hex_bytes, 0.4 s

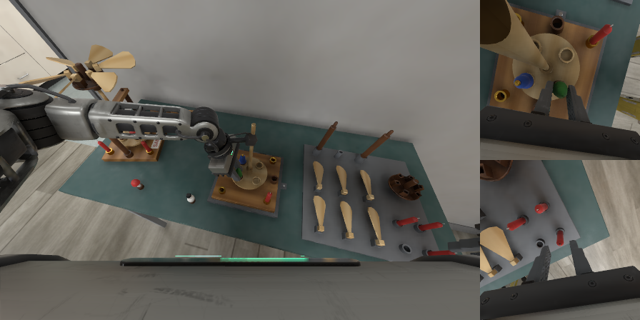R 529 429 23, 0 100 0, 87 0 -50, 34. L -8 449 242, 34 94 -7, -22 1 -98, 24. Base. Head 0 57. Camera 1334, 0 84 55, 100 0 0

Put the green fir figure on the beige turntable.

800800800800800800B107E1801856800800800DE4800800800800800
